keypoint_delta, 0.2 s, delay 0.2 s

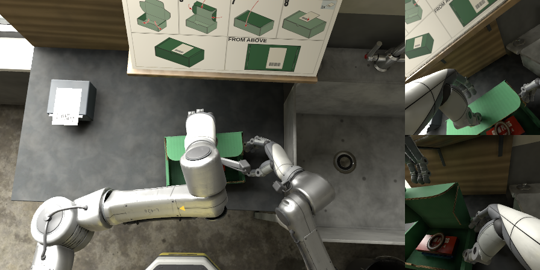R 134 996 133, -67 74 -4, 6 10 99, 51, tips 13 17 134, 26 85 136, 6 85 135, -11 85 131. L 13 858 171, 0 100 -3, 7 -3 -100, 43, tips 14 -21 134, 25 -80 135, 6 -81 135, -12 -81 131. Base. Camera 1079, 1 98 20, 100 -1 0

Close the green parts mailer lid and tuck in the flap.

R498506500502503517500499487t501508499i499500499m499500500r499500500 L499531510503492471502506479t500500500m500500500r501501500 B500500500
